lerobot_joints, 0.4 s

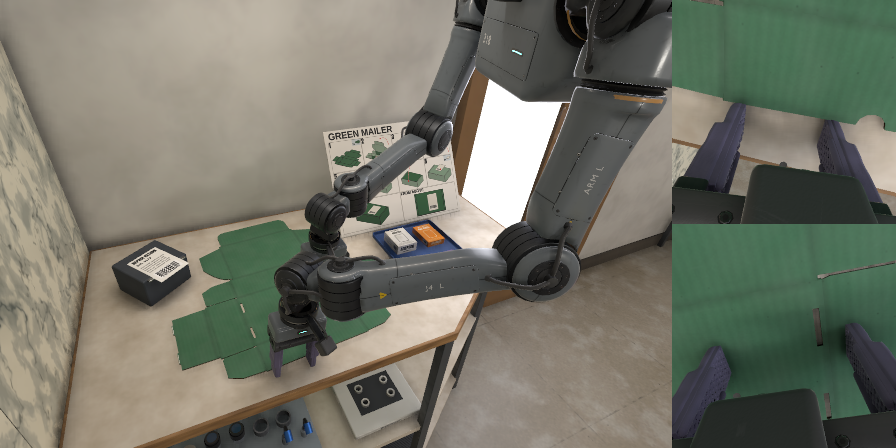R joints 13 -6 -43 68 -2 -83 111, 404 33 816, 4 -7 -100, -91 -42 0, 94. L joints 4 9 -4 80 -29 -77 -34, 459 257 816, 9 4 -99, -92 -39 -10, 60. Torso joints 587. Base. Camera 411 726 1449, -4 -83 -56, -100 4 3
{"right_j1.pos": 13.1, "right_j2.pos": -5.9, "right_j3.pos": -43.3, "right_j4.pos": 67.8, "right_j5.pos": -2.3, "right_j6.pos": -82.8, "right_j7.pos": 110.5, "right_grip.pos": 100, "left_j1.pos": 4.3, "left_j2.pos": 8.9, "left_j3.pos": -4.2, "left_j4.pos": 80.2, "left_j5.pos": -29.1, "left_j6.pos": -77.2, "left_j7.pos": -34.5, "left_grip.pos": 63, "t1.pos": 586.7, "forward.pos": 0.0, "left.pos": 0.0, "turn_left.pos": 0.0}

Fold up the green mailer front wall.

{"right_j1.pos": 13.6, "right_j2.pos": -6.0, "right_j3.pos": -44.2, "right_j4.pos": 65.1, "right_j5.pos": -1.9, "right_j6.pos": -80.7, "right_j7.pos": 110.8, "right_grip.pos": 100, "left_j1.pos": 4.4, "left_j2.pos": 6.7, "left_j3.pos": -2.1, "left_j4.pos": 80.8, "left_j5.pos": -27.4, "left_j6.pos": -79.9, "left_j7.pos": -31.8, "left_grip.pos": 63, "t1.pos": 585.4, "forward.pos": 0.0, "left.pos": -0.1, "turn_left.pos": 0.0}
